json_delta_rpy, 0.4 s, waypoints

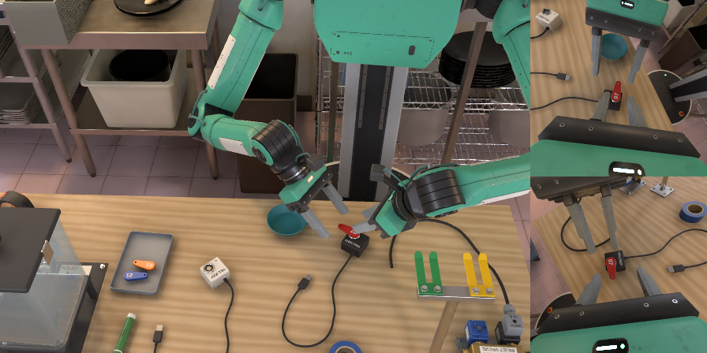R 562 -62 60, 31 64 -71, 90 -43 1, 66. L 570 2 82, -24 -57 -78, -92 39 0, 32. Camera 1328 -18 1005, -67 -16 -73, -19 98 -4

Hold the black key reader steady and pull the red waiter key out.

{"right": {"position": {"x": 1.4, "y": 10.5, "z": -5.6}, "rotation": {"roll": 0.0, "pitch": 0.1, "yaw": 0.5}}, "left": {"position": {"x": 2.6, "y": -4.0, "z": -4.7}, "rotation": {"roll": 0.3, "pitch": 0.0, "yaw": -1.1}}}
